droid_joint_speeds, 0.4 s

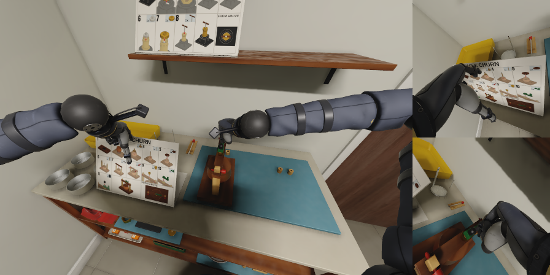R joints 120 47 -120 123 51 -56 84, 548 -144 287, 22 3 -97, 96 15 23, 0, tips 21 44 80, 18 45 123, 6 43 74, -10 40 66, -22 39 60. L joints 98 51 -83 119 64 -94 81, 520 201 317, 0 0 -100, -96 -26 0, 96, tips 15 13 123, 24 -106 124, 6 -106 125, -10 -40 66, -21 -39 59. Torso joints 705. Base. Camera 134 -13 648, 77 -12 -63, -15 -99 0

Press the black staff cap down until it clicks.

[0.01, 0.00, 0.00, 0.00, 0.00, 0.00, 0.00, 1.00, 0.000, 0.000, 0.000, 0.000, 0.008, 0.003, 0.000, 0.000, 0.000, 0.000, 0.000, 0.000, 0.000, 0.000, 0.000, 0.00, 0.00, 0.00, 0.01, 0.00, 0.00, 0.00, 0.00, 0.000, 0.000, 0.000, 0.000, 0.000, 0.000, 0.000, 0.000, 0.000, 0.000, 0.000, 0.000, 0.000, 0.000, 0.000, 0.000, 0.000, 0.000, 0.000]
